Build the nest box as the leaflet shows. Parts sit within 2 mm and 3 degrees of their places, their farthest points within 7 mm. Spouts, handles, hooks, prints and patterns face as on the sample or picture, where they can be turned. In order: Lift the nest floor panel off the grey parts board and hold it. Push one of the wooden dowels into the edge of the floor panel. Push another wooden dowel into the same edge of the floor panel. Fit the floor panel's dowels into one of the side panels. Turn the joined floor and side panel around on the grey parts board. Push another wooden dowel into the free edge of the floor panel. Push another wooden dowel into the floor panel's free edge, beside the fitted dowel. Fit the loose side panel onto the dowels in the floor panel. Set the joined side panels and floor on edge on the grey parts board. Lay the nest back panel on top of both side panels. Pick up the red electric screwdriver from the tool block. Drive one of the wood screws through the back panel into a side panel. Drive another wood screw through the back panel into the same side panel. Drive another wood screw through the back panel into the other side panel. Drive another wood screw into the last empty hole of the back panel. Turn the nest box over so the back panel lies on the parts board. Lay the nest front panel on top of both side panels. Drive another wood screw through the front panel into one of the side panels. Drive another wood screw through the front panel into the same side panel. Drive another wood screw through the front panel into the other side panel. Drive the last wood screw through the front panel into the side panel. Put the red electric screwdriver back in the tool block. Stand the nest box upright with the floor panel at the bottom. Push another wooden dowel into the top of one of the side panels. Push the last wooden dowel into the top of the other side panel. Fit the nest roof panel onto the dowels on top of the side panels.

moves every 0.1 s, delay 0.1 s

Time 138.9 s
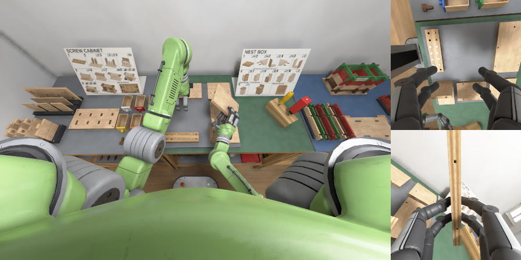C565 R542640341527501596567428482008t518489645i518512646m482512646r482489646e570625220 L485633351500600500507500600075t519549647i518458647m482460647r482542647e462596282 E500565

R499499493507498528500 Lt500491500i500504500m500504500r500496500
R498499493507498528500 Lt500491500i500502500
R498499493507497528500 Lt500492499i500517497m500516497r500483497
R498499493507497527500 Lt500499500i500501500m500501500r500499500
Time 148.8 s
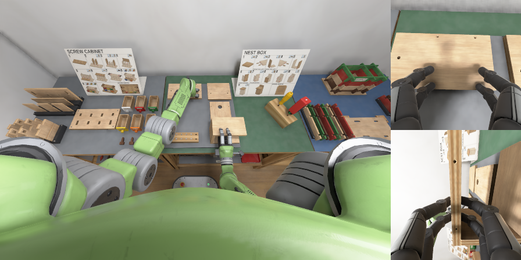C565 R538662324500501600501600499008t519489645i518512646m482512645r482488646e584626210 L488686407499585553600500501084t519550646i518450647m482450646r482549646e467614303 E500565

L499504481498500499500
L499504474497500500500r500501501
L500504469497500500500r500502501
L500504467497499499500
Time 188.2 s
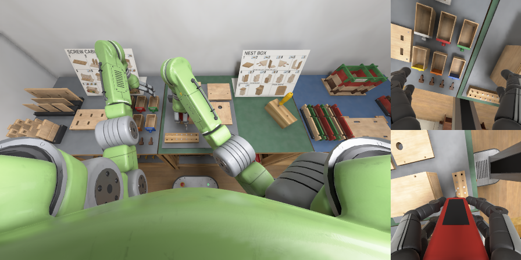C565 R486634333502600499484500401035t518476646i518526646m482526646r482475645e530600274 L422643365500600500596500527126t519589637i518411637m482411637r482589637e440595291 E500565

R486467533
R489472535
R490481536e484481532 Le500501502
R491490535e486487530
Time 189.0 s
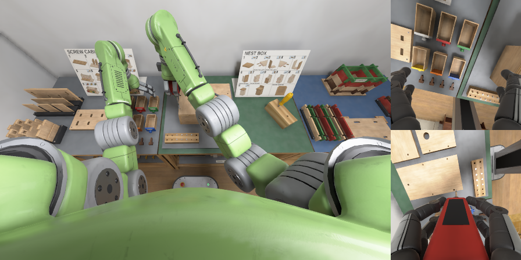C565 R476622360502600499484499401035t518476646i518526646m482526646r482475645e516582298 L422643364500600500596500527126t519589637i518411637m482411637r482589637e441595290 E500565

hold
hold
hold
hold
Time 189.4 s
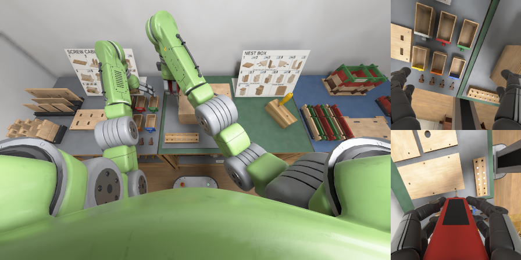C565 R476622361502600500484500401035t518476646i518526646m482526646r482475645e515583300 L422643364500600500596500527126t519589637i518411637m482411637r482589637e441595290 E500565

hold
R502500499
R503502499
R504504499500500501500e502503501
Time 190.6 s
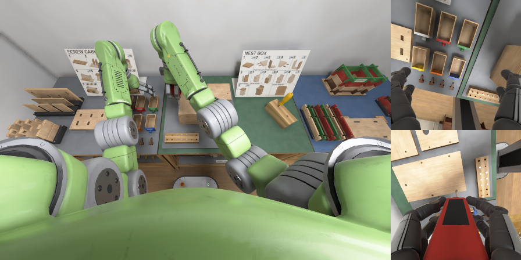C565 R476629362501600500484500401035t518476646i518526646m482526646r482475645e517587299 L422643364500600500596500527126t519589637i518411637m482411637r482589637e441595290 E500565

R502504499500500500500
hold
hold
hold
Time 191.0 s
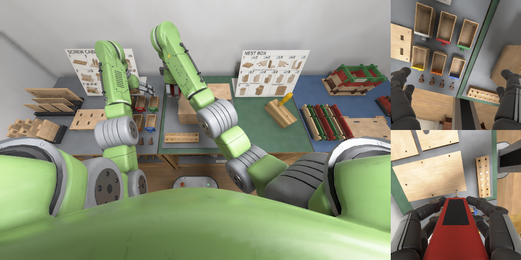C565 R476629362501600500484500401035t518476646i518526646m482526646r482475645e516587300 L422643365500600500596500527126t519589637i518411637m482411637r482589637e440595291 E500565

Rt500539480i500447464r500551464
hold
R502501498
R502503499
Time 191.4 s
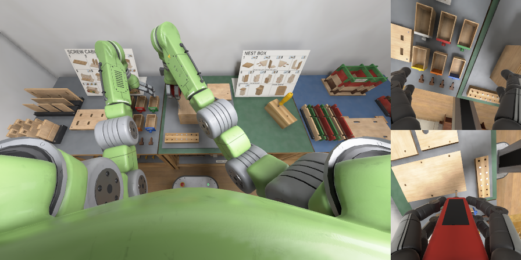C565 R476629362501600500484500401035t519476646i518526646m482526646r482475645e516587300 L422643365500600500596500527126t519589637i518411637m482411637r482589637e441595290 E500565

R502505499
R502508499
R502510499
R502512499
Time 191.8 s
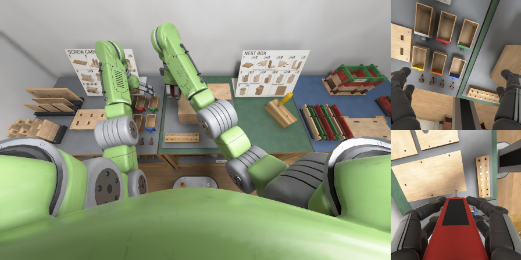C565 R476630362500600500484500401035t519476646i518526645m482526646r482476645e516588300 L422643365500600500596500527126t519589637i518411637m482411637r482589637e440595291 E500565

R502512499t500540477i500447466r500551467
R502513499
hold
hold
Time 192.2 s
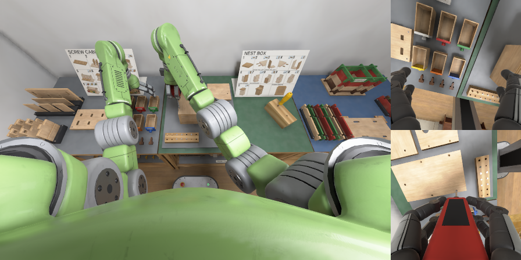C565 R476630363500600500484500401034t519476646i518526645m482526646r482476645e516588301 L422643365500600501596500527126t519589637i518411637m482411637r482589637e440595292 E500565

R503513499
hold
hold
hold
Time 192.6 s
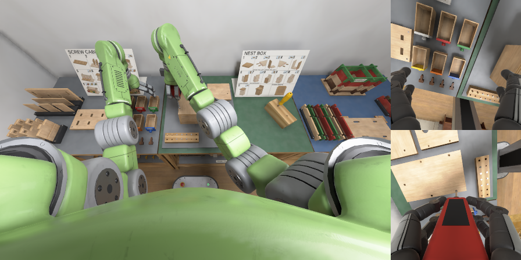C565 R476630363500600500484500401034t519476646i518526645m482526646r482476645e516588301 L422643365500600500596500527126t519589637i518411637m482411637r482589637e440595292 E500565

R502512499
R502513499
hold
hold
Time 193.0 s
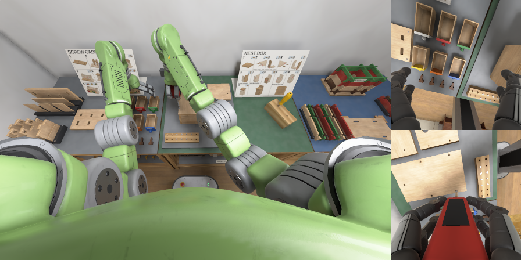C565 R476631363500600500484500401034t519476646i518526645m482526646r482476645e516589301 L422643365500600500596500527126t519589637i518411637m482411637r482589637e440595292 E500565

hold
R503513499
hold
R503513499
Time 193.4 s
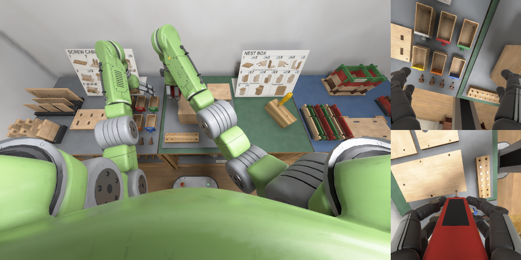C565 R476631363500600500485500401034t519476646i518526645m482526646r482476645e516589301 L422643365500600500596500527126t519589637i518411637m482411637r482589637e440595292 E500565

hold
hold
R502513499
hold
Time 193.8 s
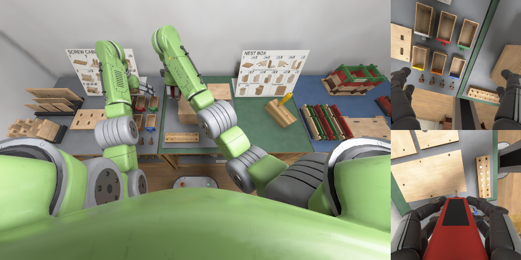C565 R476631363500600500485500401034t519476646i518526645m482526646r482476645e516589301 L422643365500600500596500527126t519589637i518411637m482411637r482589637e440595292 E500565

hold
hold
R502513499
hold
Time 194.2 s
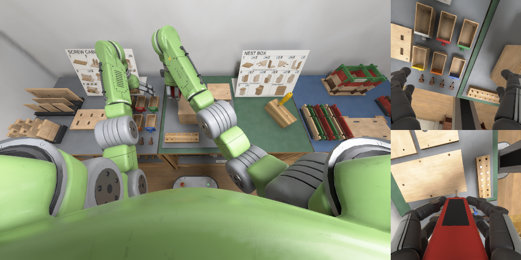C565 R476632363500600500485500401034t519476646i518526645m482526646r482476645e516589301 L422643365500600500596500527126t519589637i518411637m482411637r482589637e440595292 E500565

hold
hold
R503512499
R503512499
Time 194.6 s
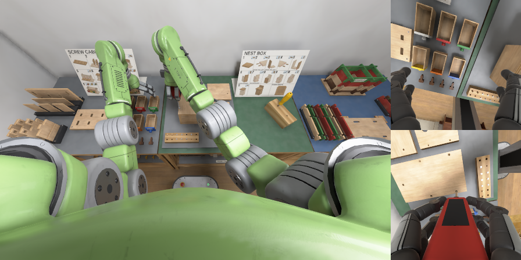C565 R476632363500600500485500401034t519476646i518526645m482526646r482476645e516590301 L422643365500600500596500527126t519589637i518411637m482411637r482589637e440595292 E500565

hold
R502512499
R502513499
hold
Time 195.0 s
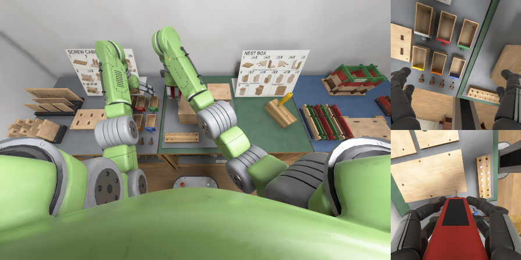C565 R476632363500600500485500401034t519476646i518526645m482526646r482476645e516590301 L422643365500600500596500527126t519589637i518411637m482411637r482589637e440595292 E500565

hold
hold
hold
R503513499
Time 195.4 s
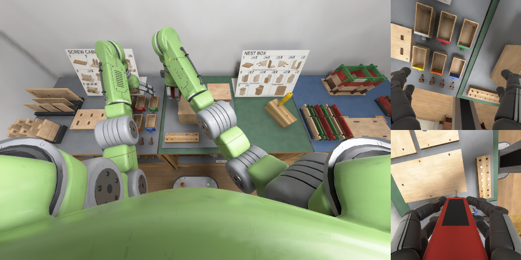C565 R476632363500600500485500401034t519476646i518526645m482526646r482476645e516590301 L422643365500600500596500527126t519589637i518411637m482411637r482589637e440595292 E500565

hold
hold
hold
hold
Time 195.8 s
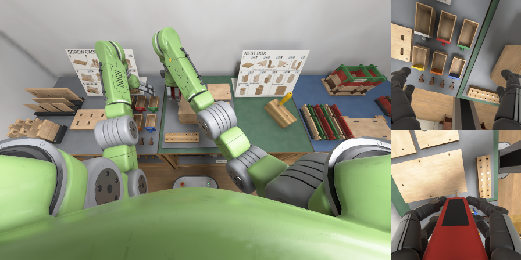C565 R476633363500600500485500401034t519476646i518526645m482526646r482476645e516590301 L422643365500600500596500527126t519589637i518411637m482411637r482589637e440595292 E500565

R502512499
R502512499
hold
hold
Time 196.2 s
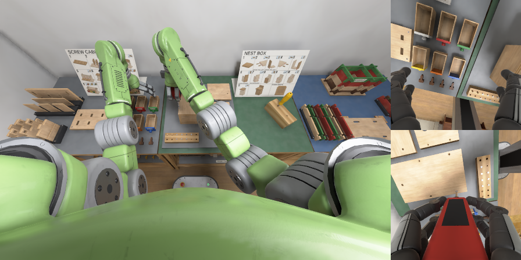C565 R476633363500600500485500401034t519476646i518526645m482526646r482476645e516590301 L422643365500600500596500527126t519589637i518411637m482411637r482589637e440595292 E500565

R502512499
hold
hold
hold
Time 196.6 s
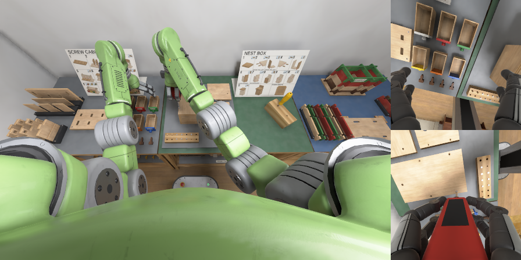C565 R476633363500600500486500401034t519476646i518526645m482526646r482476645e516590301 L422643365500600500596500527126t519589637i518411637m482411637r482589637e440595292 E500565

hold
R503513499
hold
hold
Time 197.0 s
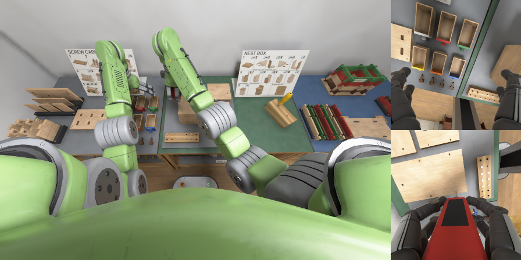C565 R476633363500600500486500401034t519476646i518526645m482527646r482476645e516590301 L422643365500600500596500527126t519589637i518411637m482411637r482589637e440595292 E500565

hold
hold
hold
hold
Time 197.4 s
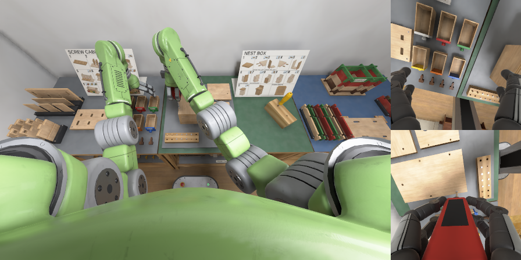C565 R476633363500600500486500401034t519476646i518526645m482527646r482476645e516590301 L422643365500600500596500527126t519589637i518411637m482411637r482589637e440595292 E500565

R502511499
R502509499
R502506499
R502502498 L501500500
